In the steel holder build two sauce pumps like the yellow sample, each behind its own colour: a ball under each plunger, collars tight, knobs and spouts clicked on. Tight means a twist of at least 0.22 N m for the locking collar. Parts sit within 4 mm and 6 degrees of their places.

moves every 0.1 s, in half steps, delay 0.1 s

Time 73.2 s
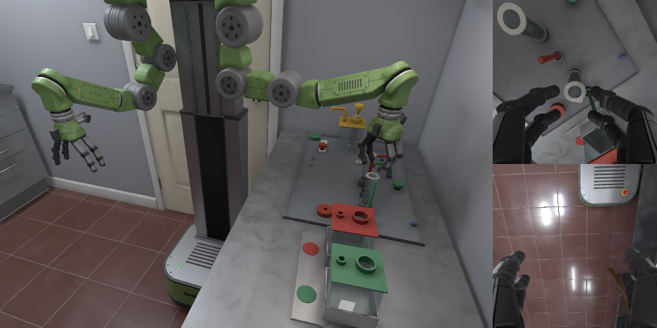C531 R362620455500600500595500469126t518426647i518574647m482574647r482426647e399586516 L599616443500600500554500416039t519527647i518472646m482473646r482527646e530567474

L496546500499498498500
L496558500
L496552502
L499536503
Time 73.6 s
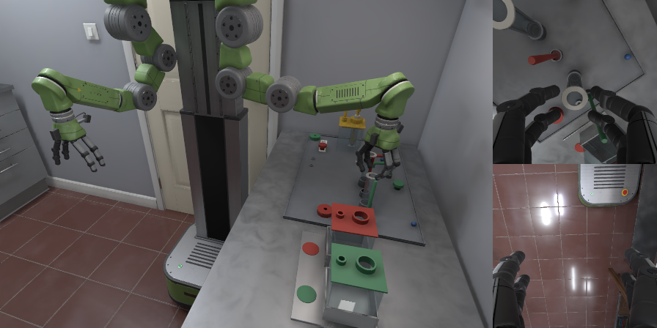C531 R362620455500600500595500469126t518426647i518574647m482574647r482426647e399586516 L598624443500600500555500416039t519527647i518472646m482473646r482527646e529572474

L501518502
hold
hold
hold
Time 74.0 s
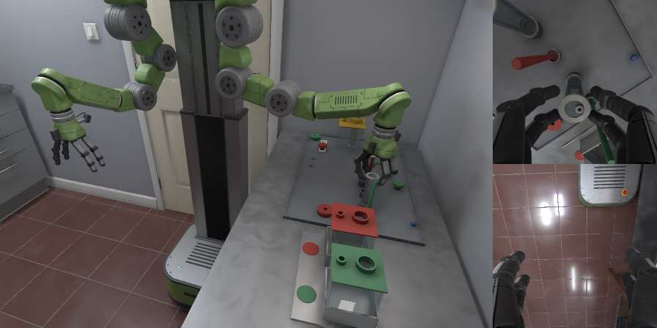C531 R362620455500600500595500469126t518426647i518574647m482574647r482426647e399586516 L599629443500600499555499416039t519527647i518472646m482473646r482527646e528575474

Lt500495500i500505500m500505500r500495500
Lt500489500i500510500m500511500r500490500
Lt500488500i500511500m500512500r500489500
Lt500490500i500511500m500511500r500489500
Lt500495500i500504500m500505500r500496500
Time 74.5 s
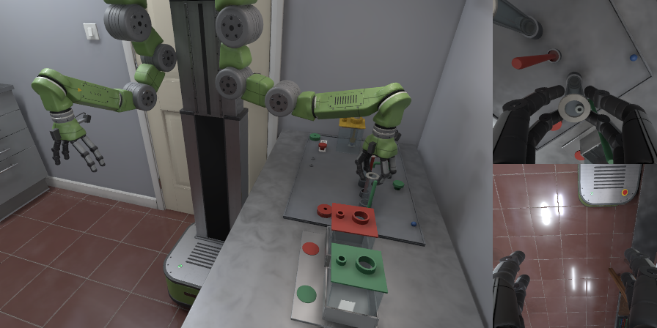C531 R362620455500600500595500469126t518426647i518574647m482574647r482426647e399586516 L599629443500600499555499416021t519517647i518480646m482481647r482519646e528575474

Lt500497500i500504500m500504500r500496500
Lt500497499i500503499m500505498r500497499
Lt500492497i500511496m500513495r500489496
Lt500487494i500518492m500520491r500482492
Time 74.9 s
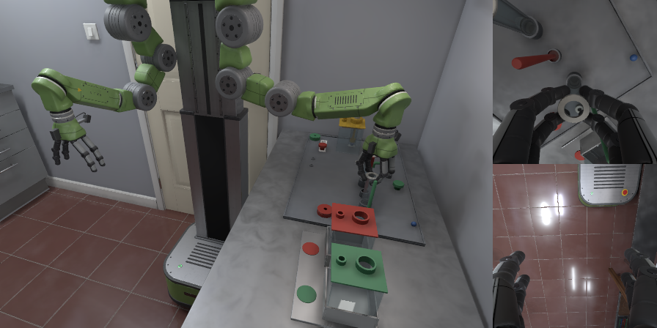C531 R362620455500600500595500469126t518426647i518574647m482574647r482426647e399586516 L599629443500600499555499416011t519513647i518486646m482486647r482513646e528575474

Lt500487493i500518491m500520490r500482491
Lt499487494m500520490r500482491
Lt499489495i500515493m500519491
L499490503r500482492
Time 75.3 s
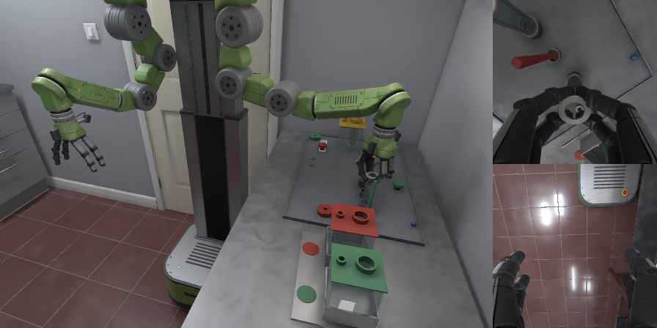C531 R362620455500600500595500469126t518426647i518574647m482574647r482426647e399586516 L598629443500600499555500416000t519508644i518492644m482490645r482509645e528575474

L499476503
L498456501
L498434501
L500416496500504496500
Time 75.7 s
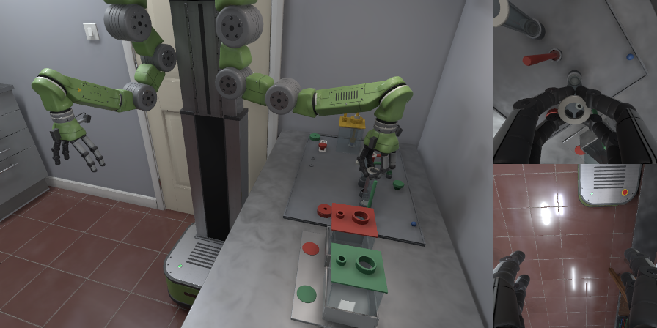C531 R362620455500600500595500469126t518426647i518574647m482574647r482426647e399586516 L598625443500600499555499416000t519508645i518492644m482490645r482509645e528573474

L502404486498512490500
L508406459496518486500
L517416426493520484500i500514494m500518492r500484493
L525434399492522482500
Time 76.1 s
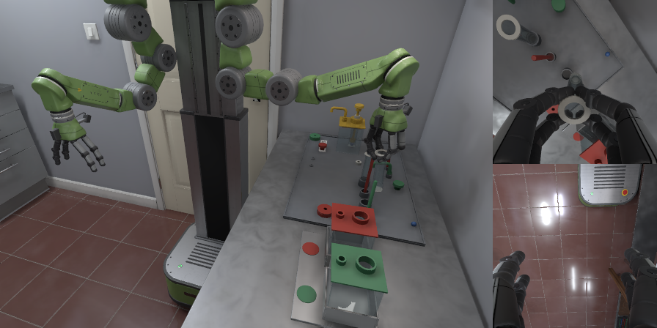C531 R362620455500600500595500469126t518426647i518574647m482574647r482426647e399586516 L600605437508600497547494412000t519507644i518492644m482490645r482509645e529565473

L529448384490522483500
L529456380491520484500t499491496i500513494m500517492r500485493
L524456377488520483500t499492497i500512495m500516493
L510460380487522482500i500511495m500515493r500486494
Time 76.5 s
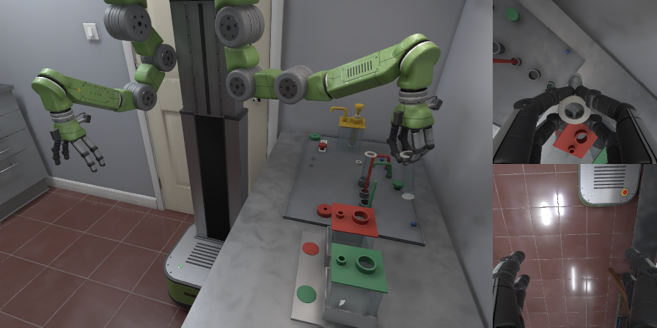C531 R362620455500600500595500469126t518426647i518574647m482574647r482426647e399586516 L606594413518598489532484407000t519507645i518492644m482490645r482509645e535560462

L492464379486524482500t499492497r500487494
L468470380491528489500t499493497i500509496m500513494r500488495
L448478383502530504500t499495498i500508497m500512495r500490496
L426488393511530515500i500506498m500510496r500491497
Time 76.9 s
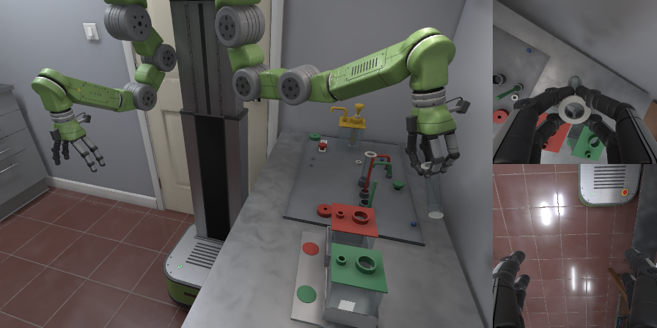C531 R362620455500600500595500469126t518426647i518574647m482574647r482426647e399586516 L603588387523595480513476404000t519508645i518492644m482490646r482509645e536557451

L409498405516530517500t499496498i500505498m500509496r500492497
L398506419517528514500t499497498i500504498m500508497r500493497
L390506426517526514500t499498499i500503499m500507498r500494498
L392504434515524513500t499497499i500504498m500508497r500494497
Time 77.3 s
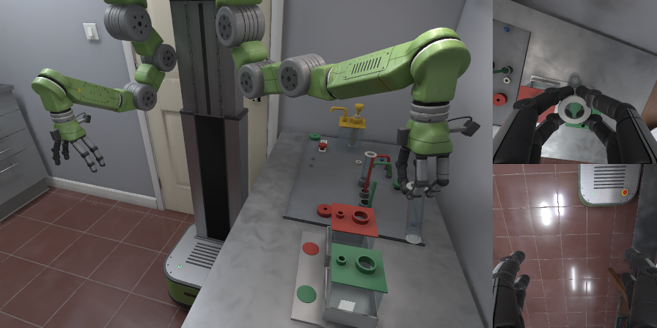C531 R362620454500600500595500469126t518426647i518574647m482574647r482426647e399586516 L586588370510599487497488401002t519508645i518491644m482489646r482510646e535547437

L404504442514522511500t499494497i500509496m500513494r500489495
L426504457510518509500t499493497
L450502472507512506500
L472502486503506503500t499492497i500511496m500515494r500486494
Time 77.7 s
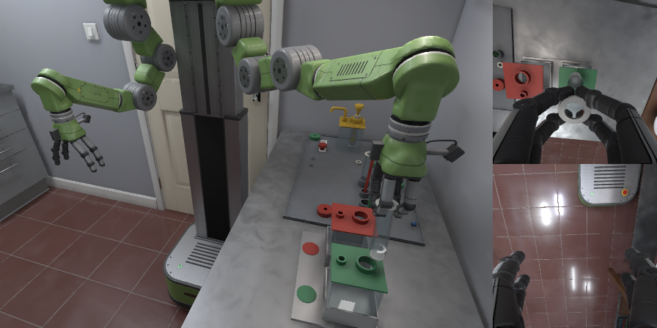C531 R362620455500600500595500469126t518426647i518574647m482574647r482426647e399586516 L566589358501600497482498402001t519508645i518491644m482489646r482510645e529540427

Li500512495m500516493
hold
Lt499493497i500510496m500514494r500488495e504518494
Lt499494498i500508497m500512495r500490496
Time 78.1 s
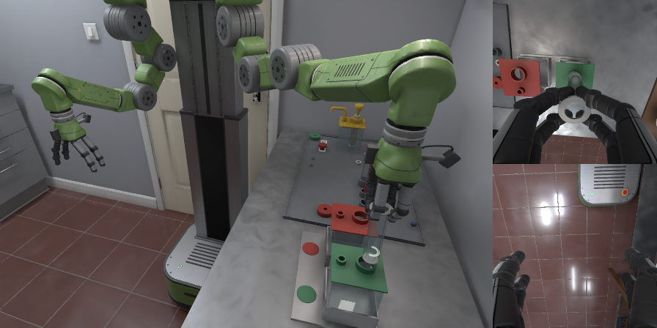C531 R362620455500600500595500469126t518426647i518574647m482574647r482426647e399586516 L563590356500600499479499402000t519508645i518492644m482490646r482509645e528539425

Lt499495498i500506498m500510496r500491496
Lt499496498i500505498m500509496r500492497
L498500501502500504500t499498499i500503499m500507497r500495498
L501506497504500509500i500502499m500506497r500496498
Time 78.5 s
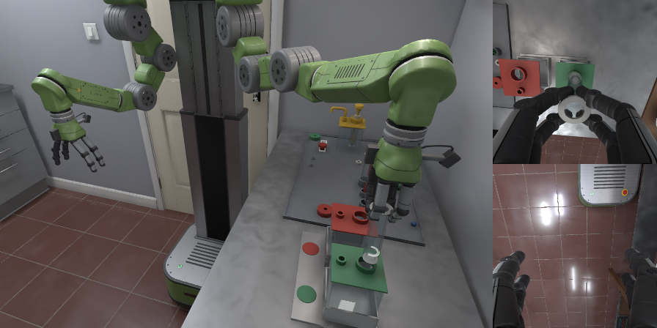C531 R362620455500600500595500469126t518426647i518574647m482574647r482426647e399586516 L563590356500600499479499402001t519508645i518491645m482489646r482510645e528540424

L501510497506500508500r500495498
L500510500t500496498i500505498m500509496r500493497
L498508501t500494497i500508496m500512495r500489495
L497508503t499493497i500510496m500514494r500488494
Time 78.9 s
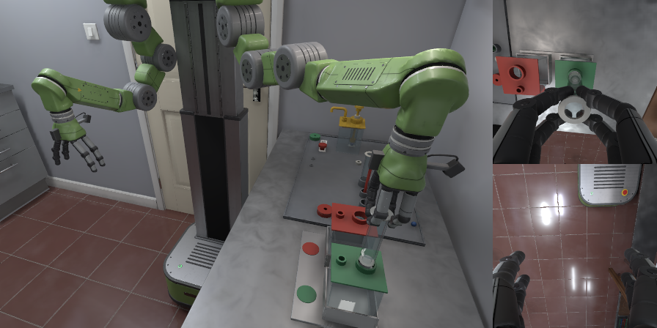C531 R362620455500600500595500469126t518426647i518574647m482574647r482426647e399586516 L563592355495600503479502402002t519509645i518491644m482489646r482510645e530538422

L497508503t499492496i500512495m500516493r500486493
L498510505t499491496i500513494m500517492r500484493
L497506503t499490496i500514494m500517492
Li500513494
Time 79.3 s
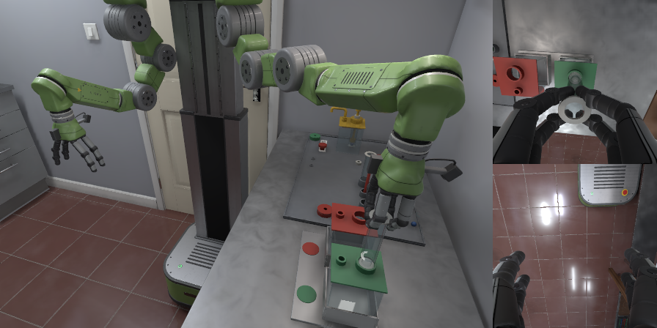C531 R362620455500600500595500469126t518426647i518574647m482574647r482426647e399586516 L563595355496600502479501402000t519508645i518492644m482490645r482509645e530539422

L499498503t499491496r500485493
L499498503t499493496i500511495m500515493r500487494
L499498503498500501500t499494498i500509497m500513495r500489496
Lt499495498i500508497m500511495r500491496
Lr500490496
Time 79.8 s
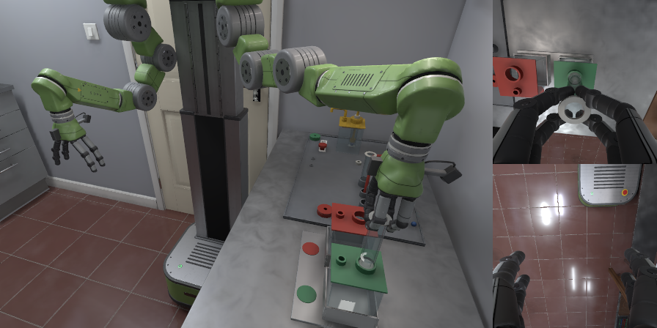C531 R362620455500600500595500469126t518426647i518574647m482574647r482426647e399586516 L563595355495600502479501402000t519508645i518492644m482490646r482509645e530540422

L497500503t499496498i500506498m500509496r500492497
L497506503t499497499i500504499m500508497r500494498
L497516503i500503499m500507498
L499528503t499497499r500495498
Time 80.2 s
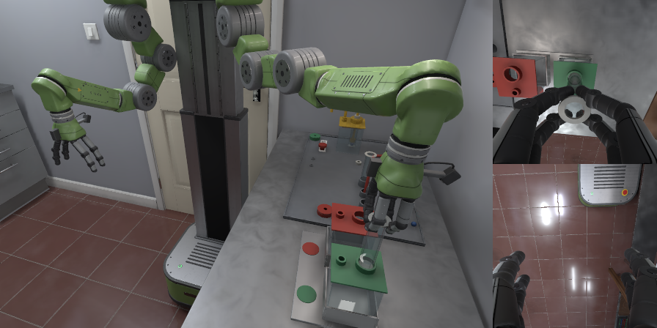C531 R362620455500600500595500469126t518426647i518574647m482574647r482426647e399586516 L563597355495600502479501402001t519508645i518491645m482489646r482510646e530541422

L499536503t499498499i500502499m500506498r500496498
L499540503t499499500i500501500m500505498r500497499
L496554506r500498500
L499546503t499498499i500503499m500506497r500496498
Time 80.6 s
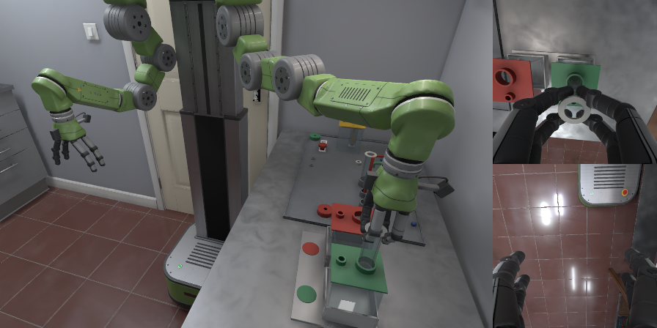C531 R362620455500600500595500469126t518426647i518574647m482574647r482426647e399586516 L563604355495600502479501402002t519509646i518490645m482489646r482510646e530545422

L499542503i500502499m500505498r500496498
L499540503t499499499i500501500m500504498r500498499
L497538503m500505498r500497499
L497538503t500496498i500505498m500509496r500493497
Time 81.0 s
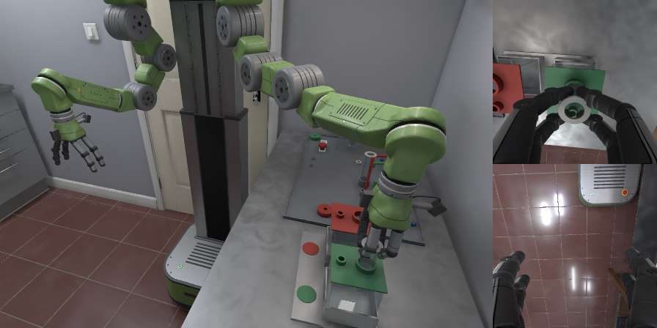C531 R362620454500600500595500469126t518426647i518574647m482574647r482426647e399586516 L563614355495600502479501402003t519509645i518491645m482489646r482510645e530550422

L499534503t500493497i500508496m500512495r500490496
L499524503t499492497i500509496m500513494r500489495
L499510503t499492497i500510496m500514494r500488495
L499502503t499493497
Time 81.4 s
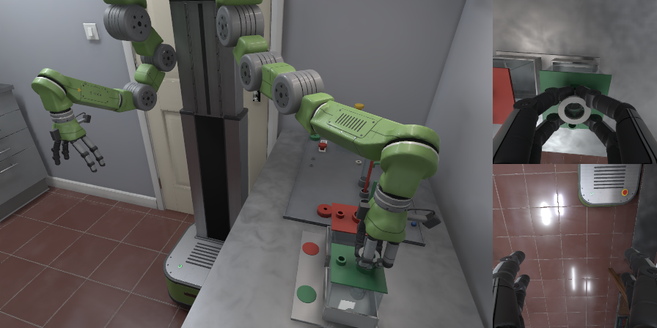C531 R362620455500600500595500469126t518426647i518574647m482574647r482426647e399586516 L563620355495600502479501402000t519508645i518491644m482490646r482509645e530553422

Lt499494497i500509496m500513494r500490496
Lt499495498i500508497m500511495r500492497
Lt499496498i500507497m500510495r500493497
Lt500498499i500503499m500505498r500496499
Lt500499500i500501500m500501500r500499500
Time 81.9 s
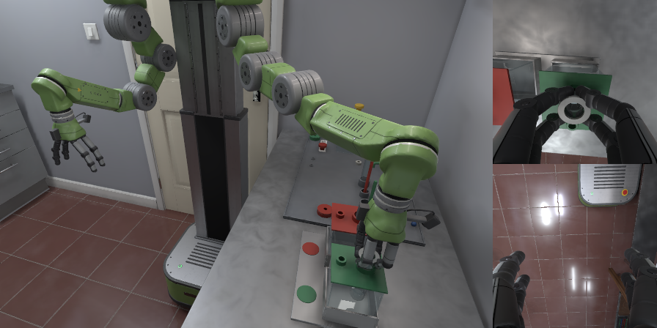C531 R362620455500600500595500469126t518426647i518574647m482574647r482426647e399586516 L563621355495600502479501402000t519508645i518491644m482490646r482509645e530553422

Lt500501500i500499500m500499500r500501500
Lt500502500i500499500m500499500r500501500
Lt500503500i500498500m500498500r500502500
Lt500503500i500497500m500498500r500503500
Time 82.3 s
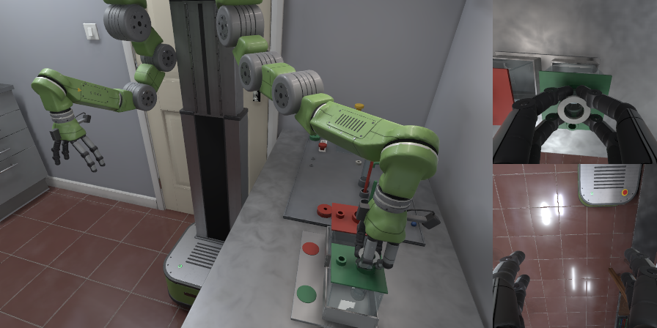C531 R362620455500600500595500469126t518426647i518574647m482574647r482426647e399586516 L563621355495600502479501402003t520509645i518490645m482488646r482511645e530553422

Lt499512501i500489501m500491500r500511500
Lt499520501i500480501m500483499r500519500
Lt499516501i500479501m500482499
Lt499507501i500488501m500491500r500507501
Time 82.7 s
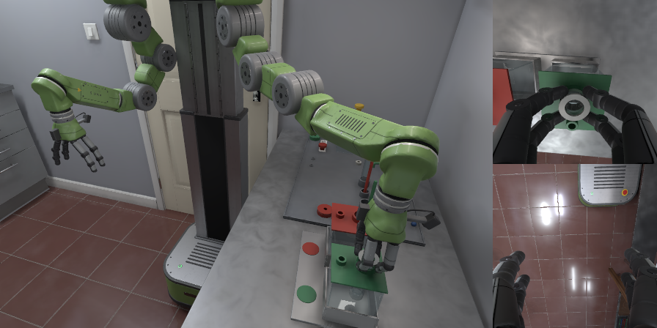C531 R362620455500600500595500469126t518426647i518574647m482574647r482426647e399586516 L563621355495600502479501402025t519521646i518480645m482479646r482521646e530553422

Lt500500501i500499501m500499501
Li500504501
Li500504500r500499500
hold
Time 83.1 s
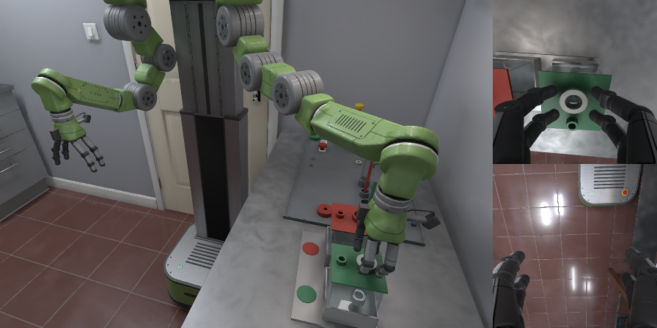C531 R362620455500600500595500469126t518426647i518574647m482574647r482426647e399586516 L563621355495600502479501402043t518528647i518469647m482471646r482528647e530553422

L497492503m500501500
L497484503
L499478503
L499476503
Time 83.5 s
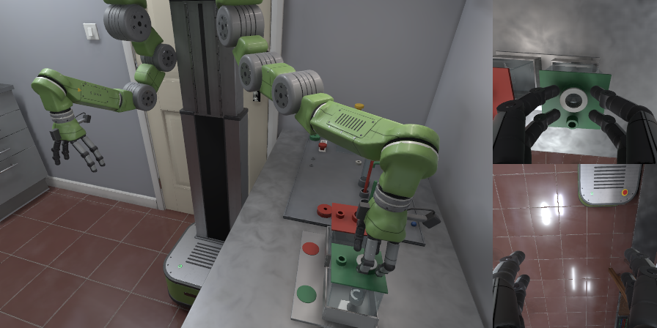C531 R362620455500600500595500469126t518426647i518574647m482574647r482426647e399586516 L563620355495600502479501402039t519527647i518472646m482472647r482528646e530553422

L497480503
L497488503
hold
hold
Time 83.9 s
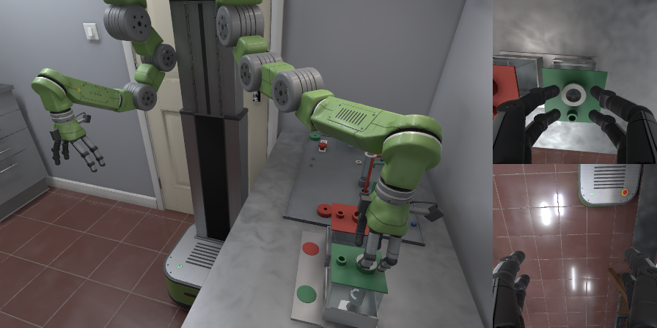C531 R362620455500600500595500469126t518426647i518574647m482574647r482426647e399586516 L563616355495600502479501402039t519527647i518472646m482472647r482528646e530552422

hold
L503496516500498500500
L509494531500494500500
L518492555499490498500
L526490578499486498500
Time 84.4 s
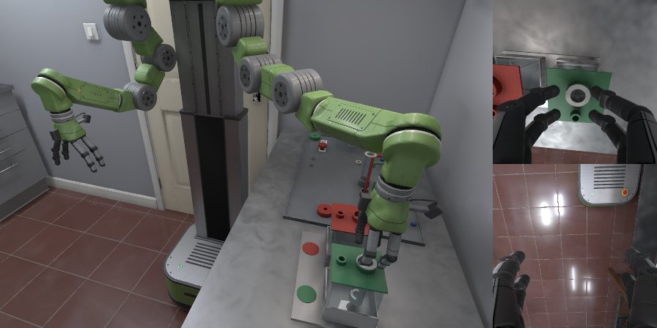C531 R362620454500600500595500469126t518426647i518574647m482574647r482426647e399586516 L564616356495600502480501402039t519527647i518472646m482472647r482528646e530554425

L534488601501480497500e500544568
L541484615501476497500e500540574
L543484621501476497500
L544486623502476499500
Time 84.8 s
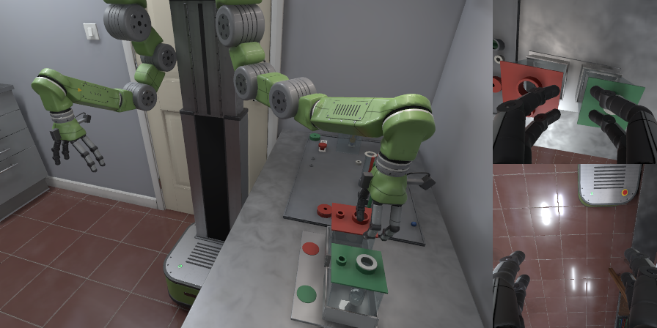C531 R362620455500600500595500469126t518426647i518574647m482574647r482426647e399585516 L570614373497600500492500400039t519527647i518472646m482472647r482528646e530563439

L544488623502476499500
L544486623502476499500
L544486623504476498500
L543486621504476498500
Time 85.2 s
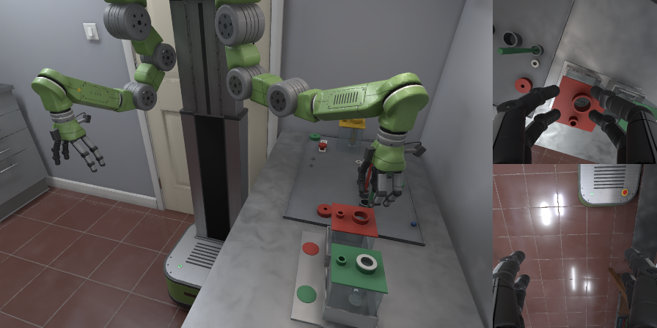C531 R362620455500600500595500469126t518426647i518574647m482574647r482426647e399585516 L581611400498600499511499401039t519527647i518472646m482472647r482528646e529567454

L538486610501478497500
L533488593501480497500
L523492566502486499500
L514494542502492499500
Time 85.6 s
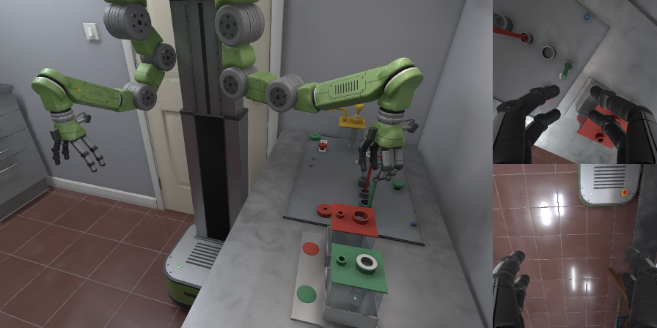C531 R362620455500600500595500469126t518426647i518574647m482574647r482426647e399585516 L588609420500600499525499403039t519527647i518472646m482472647r482528646e529567465

L507498521
L501498508
hold
hold
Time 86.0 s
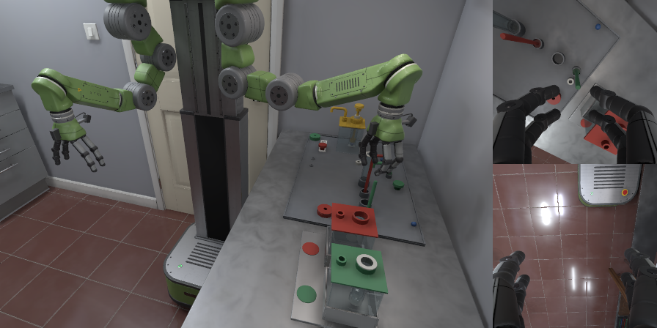C531 R362620455500600500595500469126t518426647i518574647m482574647r482426647e399585516 L591608427500600500530500405039t519527647i518472646m482472647r482528646e529567467

B499499505
B496498518
B491496536
B487493553
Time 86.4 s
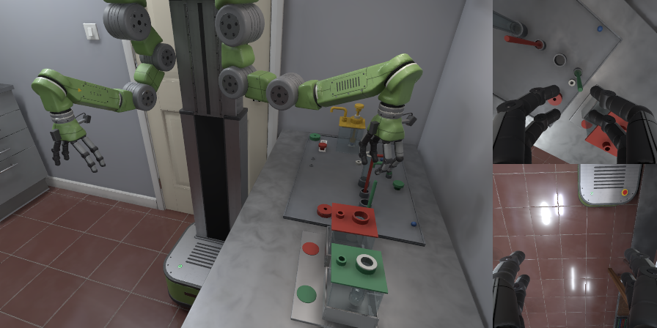C531 R363620453500600500596500471126t518426647i518574647m482574647r482426647e399585516 L593608430500600500532500405039t519527647i518472646m482472647r482528646e530567469

B485491563
B485491565
B486493558
B489495545
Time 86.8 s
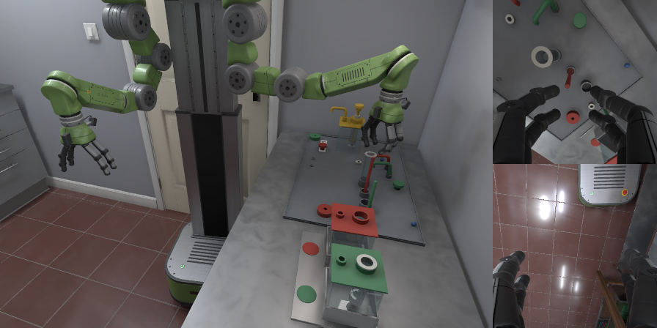C531 R375620446500600500599500487126t518426647i518574647m482574647r482426647e400585513 L605608462500600500547500412039t519527647i518472646m482472647r482528646e536567489

B494497527
hold
hold
hold
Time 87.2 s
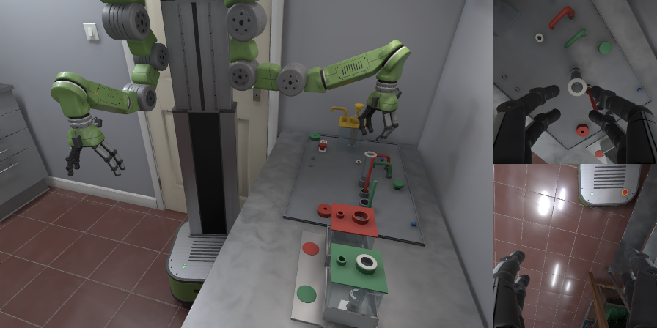C531 R382620443500600500600500497126t518426647i518574647m482574647r482426647e400585512 L609608479500600500555500416039t519527647i518472646m482472647r482528646e539567500

hold
hold
hold
L497508503
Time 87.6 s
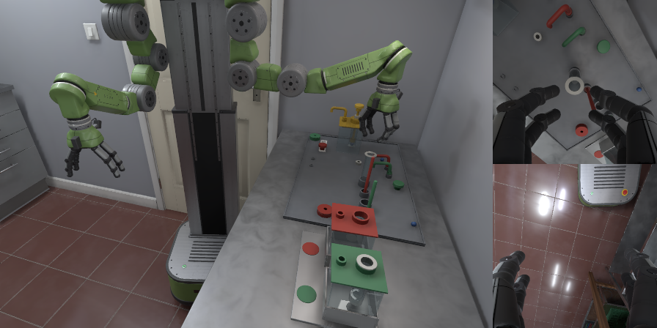C531 R381620442500600500600500496126t518426647i518574647m482574647r482426647e400585512 L609608477500600500554500416039t519527647i518472646m482472647r482528646e539567500

L498524501
L498550501
L496568502
L496572502
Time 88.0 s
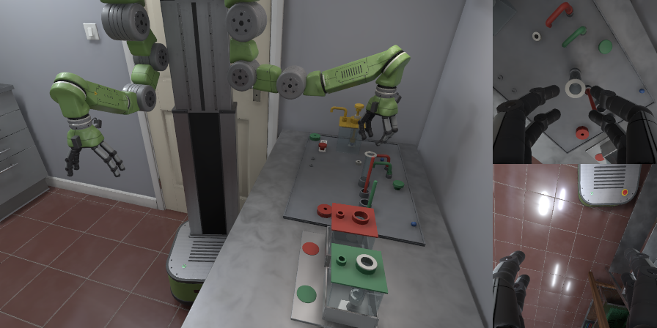C531 R381620443500600500600500496126t518426647i518574647m482574647r482426647e400585512 L609612478500600500554500416039t519527647i518472646m482472647r482528646e538570500

L497566503
L497550503
L497532503
L498514501
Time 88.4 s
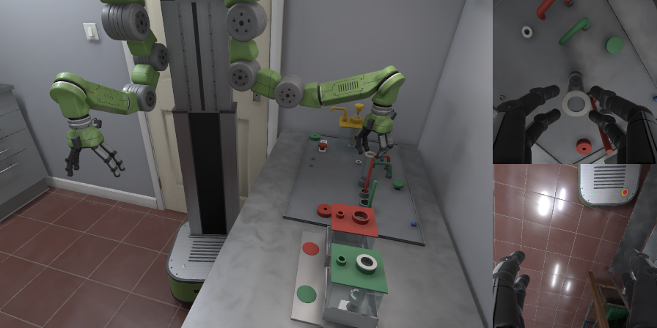C531 R382620442500600500600500496126t518426647i518574647m482574647r482426647e400585512 L609627478500600500554500416039t519527647i518472646m482472647r482528646e537578500

hold
L498498501
hold
Lt500497500i500502500m500503500r500497500
Lt500491500i500508500m500508500r500492500
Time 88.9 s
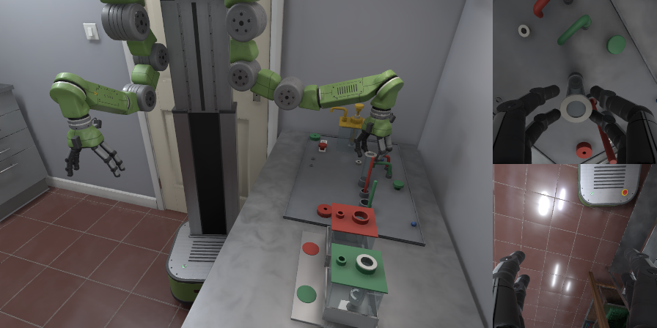C531 R381620442500600500600500496126t518426647i518574647m482574647r482426647e400585512 L609629478500600500554500416039t519527647i518472646m482472647r482528646e536579500

Lt500487500i500512500m500512500r500488500
Lt500488500i500512500m500512500r500488500
Lt500494500i500507500m500505500r500495500
Lt500497500i500505500m500505500r500495500
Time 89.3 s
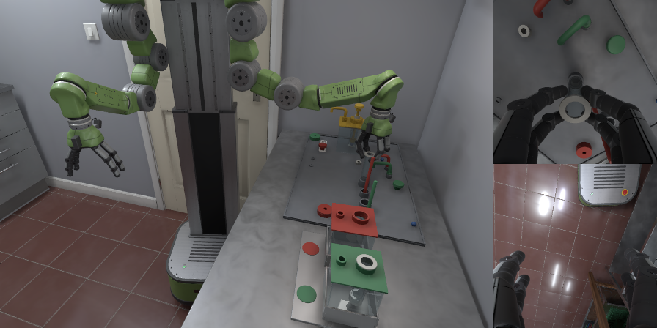C531 R381620442500600500600500496126t518426647i518574647m482574647r482426647e400585512 L609629478500600500554500416014t519513647i518484647m482484647r482516647e536579500

Lt500497498i500504498m500505498r500496498
Lt500491496i500510495m500512495r500488495
Lt500490495i500513494m500515493r500486493
Lr500487495
L498496501i500509497m500513495
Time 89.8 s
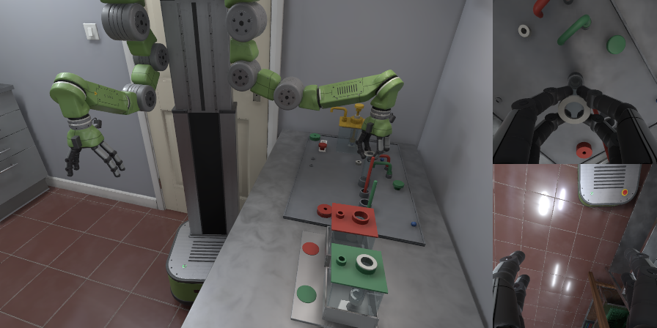C531 R381620442500600500600500496126t518426647i518574647m482574647r482426647e400585512 L609629478500600500554500416004t519509645i518490644m482488646r482512645e536579500

L499484503t499494498
L499466503
L497444503
L498426501t499493497i500509496m500514494r500488495
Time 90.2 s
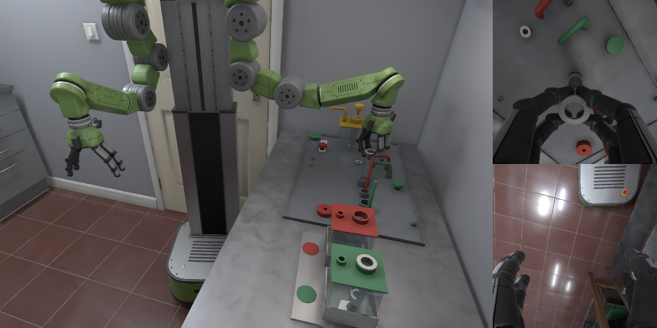C531 R382620442500600500600500496126t518426647i518574647m482574647r482426647e400585512 L609626478500600500554500416001t519508645i518491644m482489645r482511645e537577500

L500410491499510494500t499491496i500511495m500516493r500486494
L504402474499520487500t499490496i500513494m500518492r500484493
L511410442497526484500t500490495i500514493m500519491r500483492
L519424410496528482500
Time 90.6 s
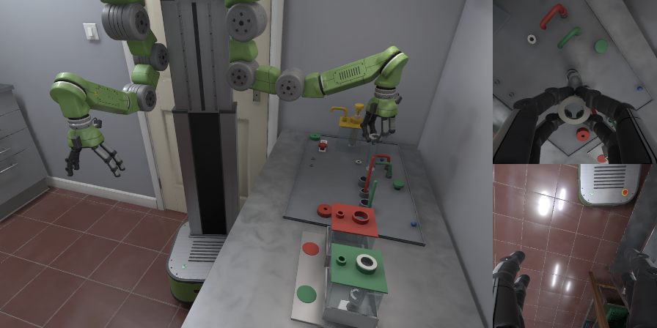C531 R382620442500600500600500496126t518426647i518574647m482574647r482426647e400585512 L610612477503600499551498414000t519507645i518492644m482489645r482510645e537570499

L525440390494530483500
L528452382494528481500
L526456381492528482500
L516458379490528483500
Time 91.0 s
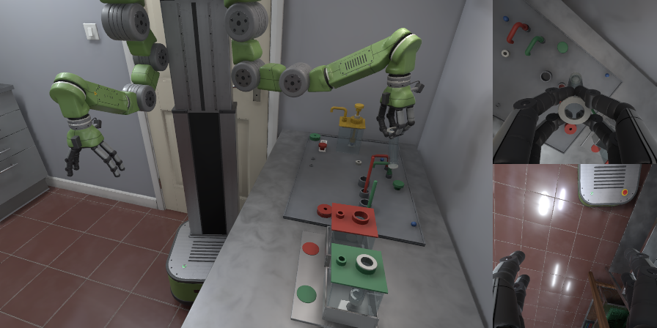C531 R381620442500600500600500496126t518426647i518574647m482574647r482426647e400585512 L615596454516598494529489405000t520506644i518492643m482489645r482510645e541564490

L498460378487530482500
L479466380488534483500
L455474384496538495500
L436484391507540510500
